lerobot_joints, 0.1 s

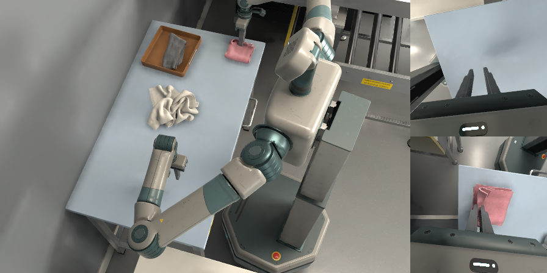R joints 52 75 -79 89 91 -63 3, 482 -550 883, -2 17 -98, -13 98 17, 7. L joints 64 59 -82 135 70 -89 -5, 414 272 991, 0 0 -100, 99 17 0, 30. Torso joints 859. Base. Camera -71 810 2609, 24 -41 -88, -89 -45 -4
{"right_j1.pos": 51.9, "right_j2.pos": 74.7, "right_j3.pos": -78.8, "right_j4.pos": 89.2, "right_j5.pos": 91.0, "right_j6.pos": -63.3, "right_j7.pos": 3.4, "right_grip.pos": 5, "left_j1.pos": 63.8, "left_j2.pos": 58.9, "left_j3.pos": -82.1, "left_j4.pos": 135.0, "left_j5.pos": 70.0, "left_j6.pos": -89.0, "left_j7.pos": -5.1, "left_grip.pos": 24, "t1.pos": 858.6, "forward.pos": 0.0, "left.pos": 0.0, "turn_left.pos": 0.0}

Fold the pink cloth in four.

{"right_j1.pos": 51.9, "right_j2.pos": 74.7, "right_j3.pos": -78.8, "right_j4.pos": 89.2, "right_j5.pos": 91.0, "right_j6.pos": -63.3, "right_j7.pos": 3.5, "right_grip.pos": 35, "left_j1.pos": 63.8, "left_j2.pos": 58.9, "left_j3.pos": -82.1, "left_j4.pos": 135.0, "left_j5.pos": 70.0, "left_j6.pos": -89.0, "left_j7.pos": -5.1, "left_grip.pos": 24, "t1.pos": 858.6, "forward.pos": 0.0, "left.pos": 0.0, "turn_left.pos": 0.0}
